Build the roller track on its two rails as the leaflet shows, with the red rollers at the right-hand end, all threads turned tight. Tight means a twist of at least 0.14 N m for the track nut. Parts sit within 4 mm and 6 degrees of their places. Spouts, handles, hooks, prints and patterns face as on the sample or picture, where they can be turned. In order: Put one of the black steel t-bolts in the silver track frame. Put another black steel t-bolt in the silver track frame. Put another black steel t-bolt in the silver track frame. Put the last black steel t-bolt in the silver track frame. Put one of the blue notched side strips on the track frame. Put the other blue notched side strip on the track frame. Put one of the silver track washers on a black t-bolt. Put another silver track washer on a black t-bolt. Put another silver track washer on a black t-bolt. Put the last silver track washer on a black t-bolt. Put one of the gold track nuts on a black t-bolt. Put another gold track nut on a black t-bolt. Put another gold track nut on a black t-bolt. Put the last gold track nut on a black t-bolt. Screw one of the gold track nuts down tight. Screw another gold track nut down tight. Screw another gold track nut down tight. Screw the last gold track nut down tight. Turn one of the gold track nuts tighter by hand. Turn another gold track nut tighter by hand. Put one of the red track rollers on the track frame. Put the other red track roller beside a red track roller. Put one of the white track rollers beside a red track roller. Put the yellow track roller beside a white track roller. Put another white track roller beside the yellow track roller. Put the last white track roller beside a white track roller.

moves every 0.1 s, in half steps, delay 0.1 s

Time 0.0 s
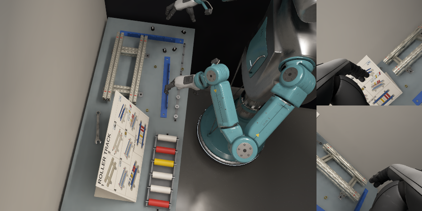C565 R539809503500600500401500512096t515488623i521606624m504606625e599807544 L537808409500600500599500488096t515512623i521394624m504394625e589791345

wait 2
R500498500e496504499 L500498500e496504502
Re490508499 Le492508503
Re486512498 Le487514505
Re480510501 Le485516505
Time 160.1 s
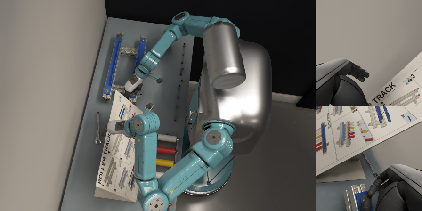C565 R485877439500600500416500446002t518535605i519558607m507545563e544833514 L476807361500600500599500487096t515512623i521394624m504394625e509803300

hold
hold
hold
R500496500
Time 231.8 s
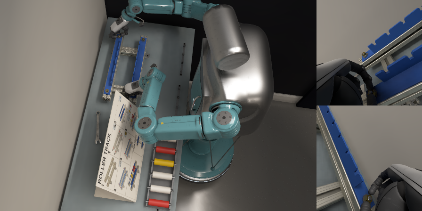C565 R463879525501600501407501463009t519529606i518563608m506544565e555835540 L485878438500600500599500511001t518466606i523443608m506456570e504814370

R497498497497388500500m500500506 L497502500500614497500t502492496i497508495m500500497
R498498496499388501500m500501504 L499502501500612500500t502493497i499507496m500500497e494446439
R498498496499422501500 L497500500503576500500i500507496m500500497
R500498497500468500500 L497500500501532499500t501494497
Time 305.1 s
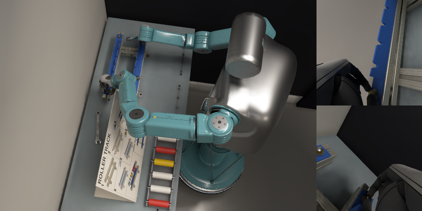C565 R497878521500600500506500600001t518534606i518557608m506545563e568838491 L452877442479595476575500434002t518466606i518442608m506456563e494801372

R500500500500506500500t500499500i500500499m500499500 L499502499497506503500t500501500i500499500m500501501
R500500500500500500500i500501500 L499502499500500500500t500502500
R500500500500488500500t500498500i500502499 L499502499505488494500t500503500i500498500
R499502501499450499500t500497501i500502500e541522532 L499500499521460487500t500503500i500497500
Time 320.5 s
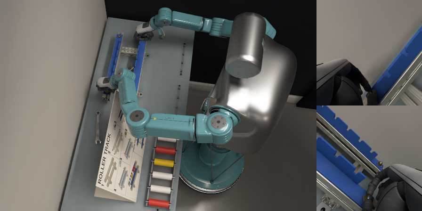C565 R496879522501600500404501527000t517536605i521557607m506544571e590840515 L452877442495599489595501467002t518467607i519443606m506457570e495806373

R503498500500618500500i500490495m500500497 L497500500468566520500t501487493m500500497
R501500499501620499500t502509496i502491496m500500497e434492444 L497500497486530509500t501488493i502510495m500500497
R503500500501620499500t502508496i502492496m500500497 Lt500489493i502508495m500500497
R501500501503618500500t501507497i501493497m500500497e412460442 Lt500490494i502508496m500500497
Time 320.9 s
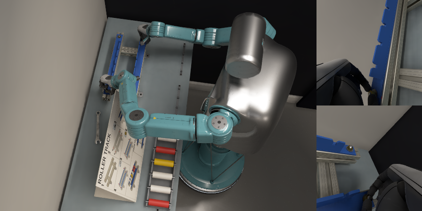C565 R496879522500600499459501591001t518535606i519557607m506544567e581844502 L452877442479595477575501434002t519467607i519443607m506457566e494802371

R501500499503584500500t501507497i500494497m500500497 Li501507497
R500500500503536500500t501506497i500495497m500501498 Lt499491495m500499498
R500500500500508500500
Rt501505497m500501499 Li501506497m500499499
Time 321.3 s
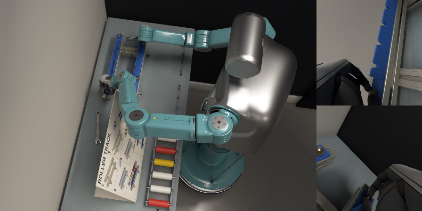C565 R496878521500600500506500600001t517534606i519557608m506544564e568838493 L451877442479595477575501434002t519467607i519443607m506456564e494802371

Ri501496498 Lt500492496
Rt501505498 Lt500493496
R501500501500502500500t500502499i500498499 L497500497496502502500t500497498i500503499
R501500501500506500500t500499500i499500500 L499500499494506503500t500501500i499500500
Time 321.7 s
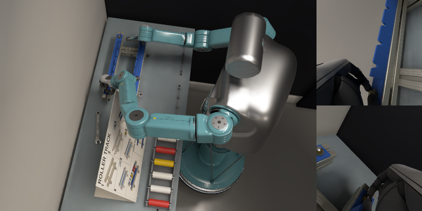C565 R496878521500600500506500600002t518534606i519557608m506545563e568837493 L451877442479595477575500433002t519466607i519443607m506455563e494802371

R500500500500502500500t500499500i500501500 L499502499499502501500i500499500
R499500501499492499500t500498500i500502500 L499502499503492497500t500502500i500498500
R499502501499458499500t500498500i500502499 L499502499517466488500t500503500i500497500e501506501
R497502503500418500500t500496500i500504500 L500502497533436479500t500504500i500496500
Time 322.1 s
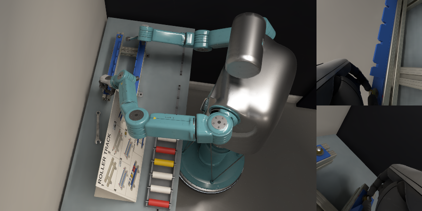C565 R496878521500600499503501600005t518532606i518559608m506545563e568837493 L451877442480595476577500436004t519468606i519441608m506455563e494802371

R500500503500394500500 L503500497540414480500
R499500501500386500500e582512573 L501500499536406487500t499501500i499497500m500501502e511522518
R497500500499384501500t500500499i499502500m500499503 L501502499523402496500t499499500m500501506
R497500500499384501500t500502500m500499507 L503500500510400501500m500502507
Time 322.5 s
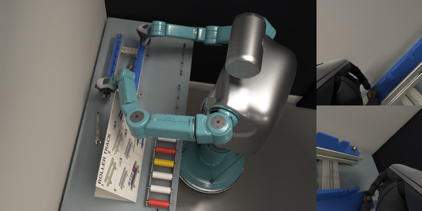C565 R496879522501600500432501574010t518529606i518563608m506545563e583843505 L452877442500600498600500494009t518471606i518437608m506456564e495806373

R497500500499386501500m500498507 L504500501503428500500m500501507
R496498502497388500500m500500506 L503500500500468500500m500500505
R496498499497392500500m500500504 Lm500499504
R496498499499394501500
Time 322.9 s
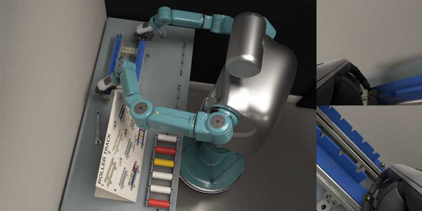C565 R496879522502600501400502500008t518530606i518564608m506543571e591837519 L453877442500600500593500536008t518470606i518436608m506457572e499810383

R496496499497414503500m500500502
R497496500497454503500
Rm500500501
Rm500500501
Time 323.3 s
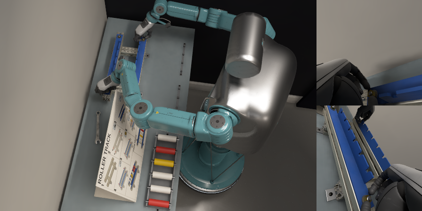C565 R495878521500600500412500453008t518531606i518564608m506543573e585830522 L453878442500600500594500535008t518470606i518436608m506457574e499810383

hold
R499500501500496500500t500505500i501495500 L499500501500498500500t500495500i501505500
R500500500500486500500 L499500501500494500500
R500500500500486500500i501495500
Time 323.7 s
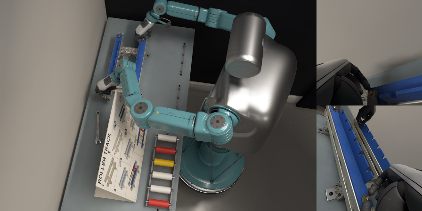C565 R495878522500600500413500450004t518533606i518562608m506543574e584830521 L452877442500600500593500536005t518468607i518439608m506457574e499810384

R500500500501498499500t500499500i500498500 L500502500500502500500t500501500i499500500
R499502499500524497500t500503497i501495497m500500499 L499502499500524500500t500498498i500503498m500500499e489490476
R500502500499564499500t501510494i502489493m500500497e536544485 L499502499500560500500t501491495i502509495m500500497
R503502503500596500500t502514492i503487492e546562471 L497500500494584500500t501485491i503514491
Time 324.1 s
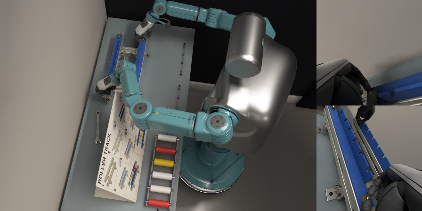C565 R495878522501600500409501458002t518534606i519559607m506543573e584829521 L452878442500600500597500525002t518467606i518442607m506457573e499809383

R504500501501610501500t501512494i502488493m500500497 L497500500485592502500t501486492i502512493m500500497
R504500501501614501500t502513493i503487493m500500497 L499498501472594507500t502485492i502513493m500500497
R501500501500616500500t501512494m500500497 L499498501462592517500t501486493i501512494m500500497e491474486
R503500500500618500500i502488494m500500497 L499500501461582521500t501487493m500500497
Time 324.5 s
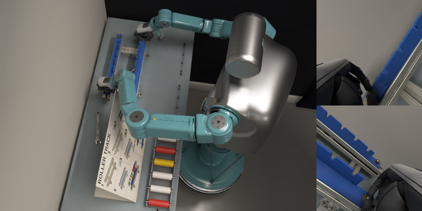C565 R496878522501600499407501535001t518535606i518559607m507543569e590841514 L452877442493599486592501460001t518466606i519442607m506457569e495805372

R503500500501618499500t501510495i502489494m500500497e442508436 L497500500475550515500t501488493i502511494m500500497
R501502499501620499500m500500497e427484449 Lt500489494i502510495m500500497
R501502499503620500500t501509495i502490494m500500497 Lt500490494i502509495m500500497
R501500499503608500500t501509496i502491495 Li502508496
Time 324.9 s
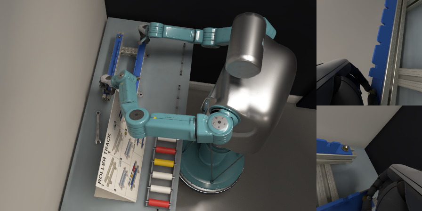C565 R496878522500600499467501594001t518534606i518558608m507543565e579843502 L452877442479595476575500434001t519466607i518443607m506456566e494802371

R501500499501564499500t501508496i502492496m500501498 L496500499500500500500t499491495m500499498
R501500499501522499500
Ri501493496m500501499 Li500507496m500499499
L497500497t500492495
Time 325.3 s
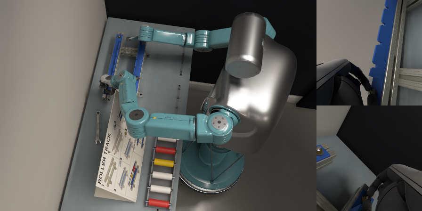C565 R497878521500600500506500600002t518534606i519558608m507544563e569838493 L452877442479595476575500434002t518466606i520443607m506456563e494802371

Rt501507497 L497500497t500492496
Ri501494496 Li501507497
R500500500499502499500t501505498i501495497 L497500497499500501500t500494497i501505498
R500500500499506499500t500501499i500499499 L497500497497504503500t500498499i500501499
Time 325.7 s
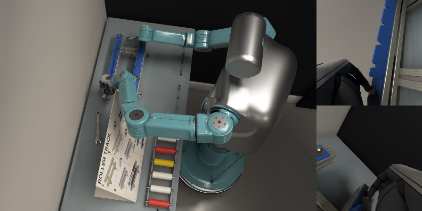C565 R497878521500600500506500600002t518534606i518558608m507545563e568838493 L452877442479595476575500434002t518466606i518442607m506455563e494802371

R499500501500506500500t500499500i500501500 L497500497497506503500t500501500i500499500
R499500501500498500500t500498500i500502500 L499500499500498500500t500502500i500498500
R499500501500480500500t500497501i500502500 L500502500508484494500t500503501i500498500
R500502503500442500500t500497501i500503500e550526538 L500502500523454484500t500503500i500497500
